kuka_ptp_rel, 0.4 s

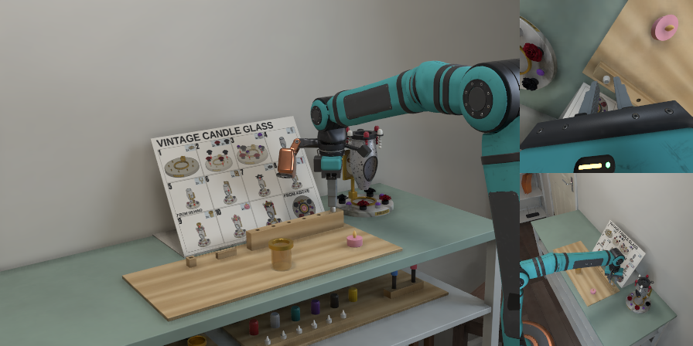R joints -7 10 97 0 73 -53, 743 81 883, 0 0 -100, -87 50 -1, 26. Camera -759 833 1424, 90 -34 -27, -36 -93 -4

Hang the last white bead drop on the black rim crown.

PTP_REL {A1 -0.02, A2 0.13, A3 0.81, A4 0.00, A5 -0.95, A6 0.03}
